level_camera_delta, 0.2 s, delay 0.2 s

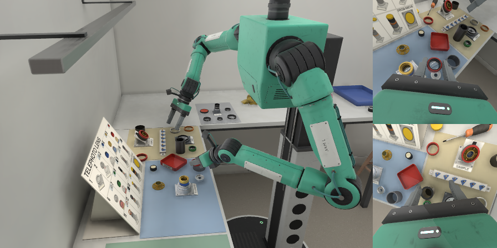R -75 632 1275, -42 87 -26, -51 0 86, 73. L 32 670 1007, -57 59 57, 71 0 71, 39. Base. Camera 776, -1 44 90, 100 1 0

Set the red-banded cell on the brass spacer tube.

R500500500 L485501483500500500490 B500500500
